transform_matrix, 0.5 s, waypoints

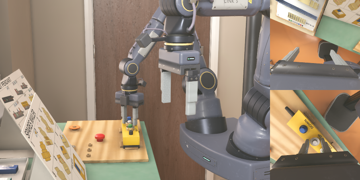R 318 -309 77, 0 0 -100, -58 82 0, 41. L 449 369 317, 0 0 -100, 0 -100 0, 110. Base. Camera 841 1131 523, -35 -92 -20, -93 36 0
right matrix: -0.815 -0.579 -0.003 0.318 -0.579 0.815 -0.001 -0.309 0.003 0.001 -1.000 0.077; gripper: 0.041
left matrix: 1.000 0.000 -0.002 0.449 0.000 -1.000 -0.001 0.369 -0.002 0.001 -1.000 0.317; gripper: 0.110
base: 0.000 0.000 0.000

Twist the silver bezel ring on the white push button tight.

right matrix: 0.139 -0.990 0.000 0.318 -0.990 -0.139 -0.002 -0.310 0.002 0.000 -1.000 0.078
left matrix: 1.000 0.000 -0.003 0.449 0.000 -1.000 -0.001 0.369 -0.003 0.001 -1.000 0.317
